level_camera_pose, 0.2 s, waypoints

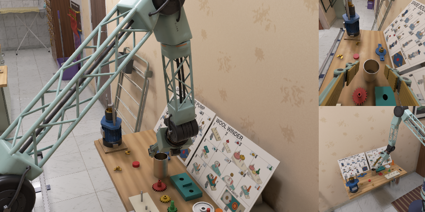R 18 761 1236, -19 71 68, 96 0 27, 86. Base. Camera 913, 0 40 92, 100 0 0
R505690559481571568596500527086 B500500500

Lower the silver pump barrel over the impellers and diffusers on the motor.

R504693561481571568596500527086
